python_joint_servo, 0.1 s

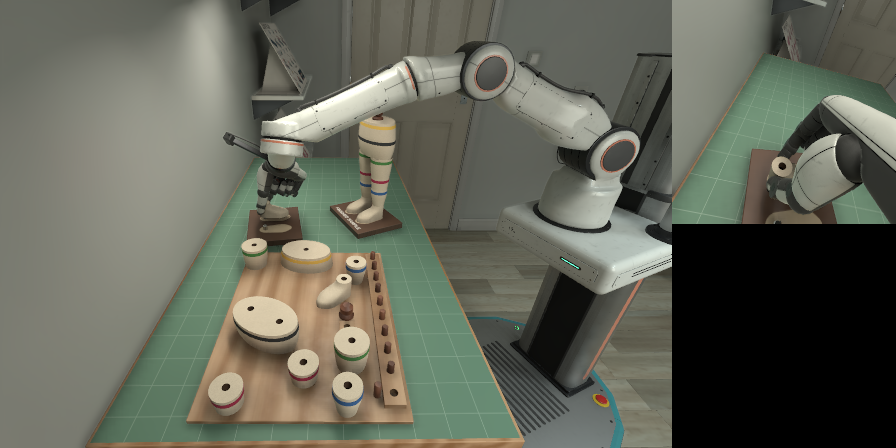R joints 18 56 57 -70 79 109, 755 -395 64, 29 -22 -93, -54 -84 3, 12, tips 22 43 176, 22 90 178, 9 64 89, -15 61 79, -31 60 72. Torso joints 531. Base. Camera 910 464 492, -34 -79 -50, -92 39 1
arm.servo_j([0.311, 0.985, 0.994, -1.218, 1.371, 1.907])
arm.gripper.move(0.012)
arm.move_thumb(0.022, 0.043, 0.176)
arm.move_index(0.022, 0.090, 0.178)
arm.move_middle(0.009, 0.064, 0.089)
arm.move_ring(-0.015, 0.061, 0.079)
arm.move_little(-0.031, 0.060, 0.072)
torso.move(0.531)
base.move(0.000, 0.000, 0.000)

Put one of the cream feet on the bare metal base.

arm.servo_j([0.311, 0.996, 0.997, -1.217, 1.362, 1.918])
arm.gripper.move(0.000)
arm.move_thumb(0.022, 0.061, 0.171)
arm.move_index(0.024, 0.072, 0.173)
arm.move_middle(0.009, 0.063, 0.089)
arm.move_ring(-0.015, 0.062, 0.079)
